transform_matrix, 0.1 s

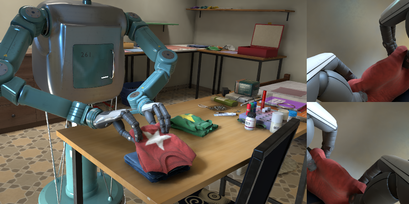R 648 -151 95, 75 27 -61, 60 12 79, 1, tips 13 40 123, 17 57 125, 4 55 124. L 650 -53 95, 76 -23 -61, -61 8 -79, 2, tips 14 -39 123, 16 -58 125, 3 -56 124. Base. Camera 1267 -648 440, -71 64 -28, 66 75 4
right matrix: -0.283 0.602 0.747 0.648 0.956 0.117 0.267 -0.151 0.073 0.790 -0.609 0.095; gripper: 0.001; thumb: 0.013 0.040 0.123; index: 0.017 0.057 0.125; middle: 0.004 0.055 0.124
left matrix: -0.227 -0.611 0.759 0.650 -0.971 0.081 -0.225 -0.053 0.076 -0.788 -0.611 0.095; gripper: 0.002; thumb: 0.014 -0.039 0.123; index: 0.016 -0.058 0.125; middle: 0.003 -0.056 0.124
base: 0.000 0.000 0.000

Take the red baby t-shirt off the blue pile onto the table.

right matrix: -0.283 0.602 0.747 0.641 0.956 0.117 0.267 -0.151 0.073 0.790 -0.609 0.085; gripper: 0.000; thumb: 0.019 0.067 0.110; index: 0.020 0.037 0.116; middle: 0.004 0.047 0.120
left matrix: -0.226 -0.611 0.759 0.644 -0.971 0.081 -0.225 -0.053 0.076 -0.788 -0.611 0.085; gripper: 0.000; thumb: 0.018 -0.066 0.111; index: 0.020 -0.037 0.116; middle: 0.004 -0.048 0.120
